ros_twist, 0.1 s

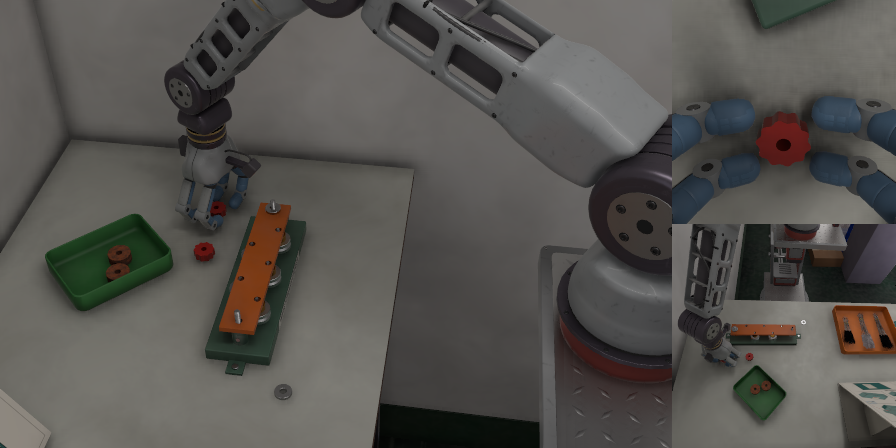R 818 -324 7, 0 0 -100, 33 94 0, 30, tips 18 -23 131, 18 23 130, -18 23 130, -18 -23 131. Base. Camera 441 735 972, 13 -73 -67, -99 -16 -2

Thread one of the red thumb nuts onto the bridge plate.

twist: {linear: {x: 0.003, y: 0.000, z: -0.019}, angular: {x: 0.00, y: 0.00, z: 0.00}}
gripper: {position: 0.030}
thumb: {thumb_x: 0.000, thumb_y: 0.000, thumb_z: 0.000}
index: {index_x: 0.000, index_y: 0.000, index_z: 0.000}
middle: {middle_x: 0.000, middle_y: 0.000, middle_z: 0.000}
ring: {ring_x: 0.000, ring_y: 0.000, ring_z: 0.000}
cmd_vel: {linear: {x: 0.000, y: 0.000}, angular: {z: 0.00}}
